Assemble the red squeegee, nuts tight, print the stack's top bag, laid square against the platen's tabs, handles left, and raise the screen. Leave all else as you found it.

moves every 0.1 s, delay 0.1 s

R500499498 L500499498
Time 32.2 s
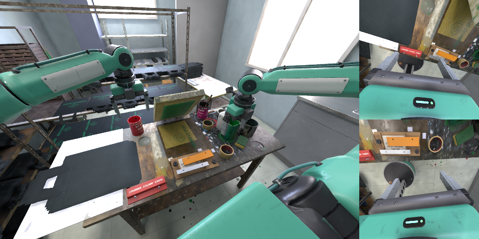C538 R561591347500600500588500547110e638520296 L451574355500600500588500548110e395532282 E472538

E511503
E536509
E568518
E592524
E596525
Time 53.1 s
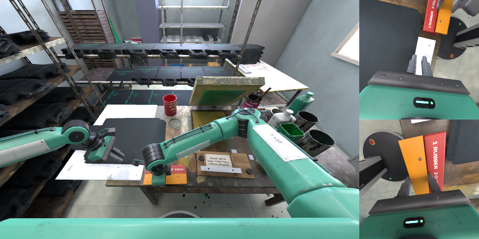C545 R483649297505600501498500600058e567584327 L433631314541591501503499400014e342563254 E500545

hold
hold
hold
R504486500500500500484
R511474501
R528475504500501500500
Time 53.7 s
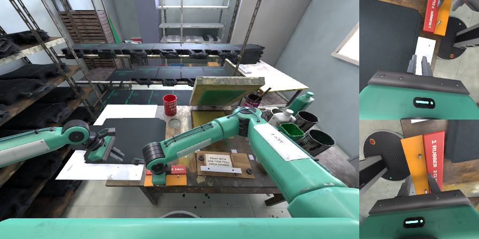C545 R484644298505600501498500600042e569581328 L433631314541591501503499400014e342563253 E500545

R546484506500502501500
R557489508500502501500
R559491509500502501500
R557492509e564484484
R556492508500502500500
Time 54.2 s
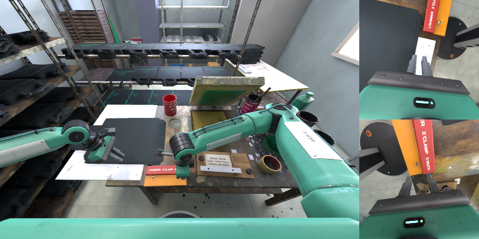C545 R511638302504600501501499600042e599574323 L433631314541591501503499400014e342563253 E500545

R556492508500502500500
R557492508500502500500
R558492508500502500500
R556492508500502501500
R547493507
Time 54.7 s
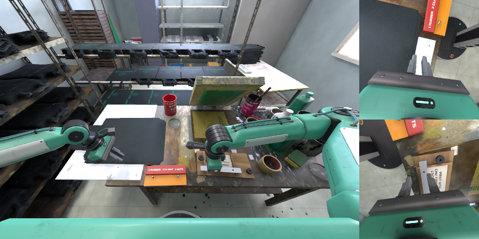C545 R540633307502600501504499600042e631567305 L433631314541591501503499400014e342563253 E500545

R536494505500501500500
R520497502
hold
hold
R500499500
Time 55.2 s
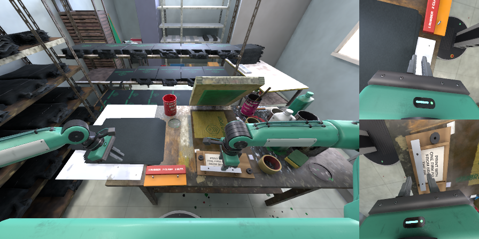C545 R550632309502600500505499600042e640565296 L433631314541591501503499400014e342563253 E500545

R501501499
R501511500500501500500
R501523500499501501500e499508500
R501530501
R501531501500501501500
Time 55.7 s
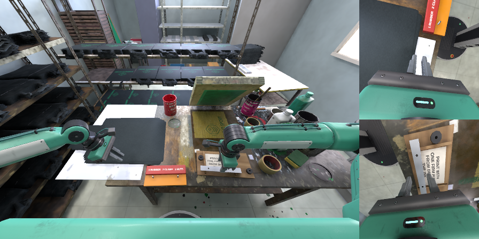C545 R550640309502600499506501600042e639568296 L433631314541591501503499400014e342563253 E500545

R501527500
R501521499
R501511499
hold
hold
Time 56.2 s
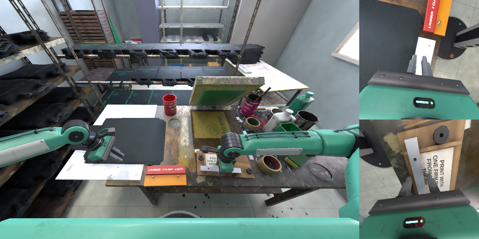C545 R550650309501600499507500600042e639573295 L433631314541591501503499400014e342563253 E500545

R500499499500500501460
R500499499500500501460
R500499499500500500462
hold
hold
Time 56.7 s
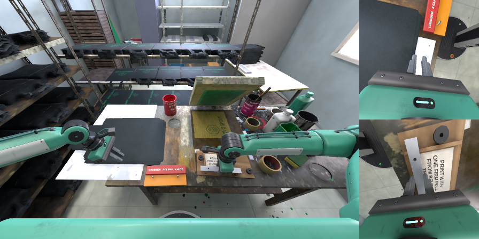C545 R550649309501600499507501600024e639573295 L433631314541591501503499400014e342563253 E500545

hold
R498487500
R493476499
R477475498500499500500
R461482497500498500500e467499534
R449490497500497500500e454503542
